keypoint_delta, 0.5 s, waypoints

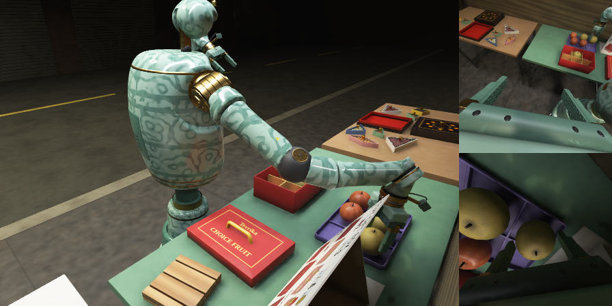R 415 577 673, -17 99 -1, 5 0 -100, 85. L -9 219 1538, 71 63 -32, -50 13 -85, 110. Base. Camera 637, -1 41 91, 100 1 0

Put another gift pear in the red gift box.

R500500500501500489501500512 L500500500
